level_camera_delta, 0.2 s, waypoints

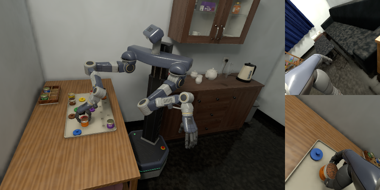R -342 760 892, 0 100 0, -97 0 -24, 44, tips 15 14 125, 24 73 125, 6 73 125, -10 40 65, -21 39 59. L 299 671 685, 0 100 0, -18 0 98, 96, tips 15 12 123, 21 -106 124, 4 -106 125, -13 -107 122, -28 -104 102. Base. Camera 817, 4 50 86, 100 -9 0

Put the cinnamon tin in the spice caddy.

R495491504500501500484t501519496i499492498m500491497r500500497l501501497 L500500500 B500500500
